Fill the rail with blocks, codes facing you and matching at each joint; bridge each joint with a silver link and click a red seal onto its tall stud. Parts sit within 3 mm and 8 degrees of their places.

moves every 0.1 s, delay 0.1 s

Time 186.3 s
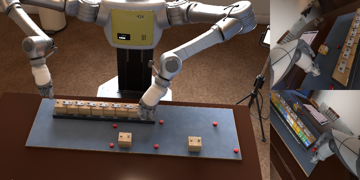C546 R409754486501600496529496404004t517536622i518565623m507547569r489545561e350682583 L515743451500600500563500578015t516471622i517427623m507453580r489457571e606668514

R529486483500519500500t500506498m500501499r499501500
R527490485500517500500
R521496489499514500500t500505498
R514502493499509500500t500505498
R507503497500504500500t500505498 L500499501
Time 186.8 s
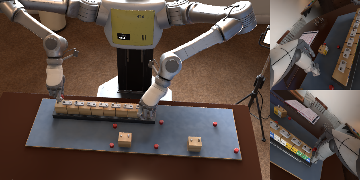C546 R422749478500600495497495400005t517536622i518565623m507548568r488546561e356678563 L515743451500600500563500578015t516471622i517427623m507453580r489457571e606668514

Rt500506498
Rt500506498
Rt500506499
R501500501t500505499
R501502501t500505498e502498497
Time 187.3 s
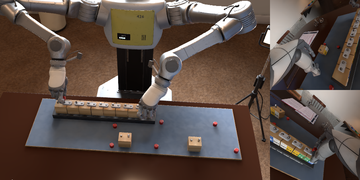C546 R424750477499600496493495400005t517536622i518565623m507548568r488546561e358678559 L515743451500600500563500578015t516471622i517427623m507453580r489457571e606668514

R500504502t500506498
R500505502t500506498
R501506501t500506498
R501507501t500506498
R500507501t500506498
